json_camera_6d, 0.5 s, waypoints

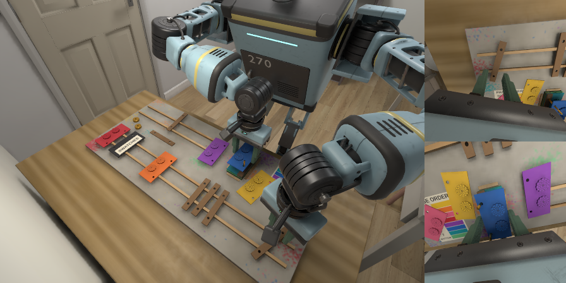R 99 37 658, 1 69 72, -80 -43 42, 54. L 150 196 479, 1 70 71, -58 -57 58, 31. Base. Camera 561, -2 -70 -72
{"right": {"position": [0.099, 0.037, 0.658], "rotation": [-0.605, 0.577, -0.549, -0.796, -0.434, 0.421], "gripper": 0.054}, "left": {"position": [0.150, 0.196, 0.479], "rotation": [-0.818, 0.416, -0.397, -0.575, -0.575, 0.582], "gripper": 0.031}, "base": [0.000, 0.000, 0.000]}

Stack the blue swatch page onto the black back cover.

{"right": {"position": [0.099, 0.052, 0.672], "rotation": [-0.602, 0.583, -0.545, -0.798, -0.431, 0.421], "gripper": 0.065}, "left": {"position": [0.150, 0.196, 0.479], "rotation": [-0.818, 0.416, -0.397, -0.575, -0.575, 0.583], "gripper": 0.031}, "base": [0.000, 0.000, 0.000]}
